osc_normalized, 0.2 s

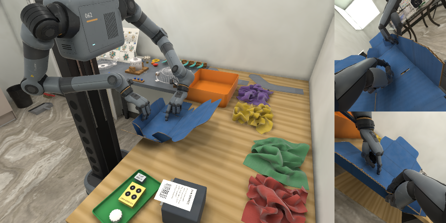R 295 -6 47, 13 -1 -99, 99 0 13, 0, tips 16 39 123, 24 52 123, 6 53 124, -13 52 121. L 395 122 1, 0 -16 -99, -4 99 -16, 0, tips 35 -77 95, 30 -110 121, 6 -40 65, -13 -38 59. Base. Camera 828 -689 639, -42 72 -55, 88 48 -4

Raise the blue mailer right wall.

[0.019, 0.000, 0.007, 0.000, 0.124, 0.008, 1.00, 0.000, 0.000, 0.000, 0.000, 0.000, 0.000, 0.000, 0.000, 0.000, 0.000, 0.000, 0.000, 0.000, 0.000, 0.000, 0.000, 0.000, 0.000, 1.00, 0.000, 0.000, 0.000, 0.000, 0.000, 0.000, 0.000, 0.000, 0.000, 0.000, 0.000, 0.000, 0.000, 0.000, 0.000]
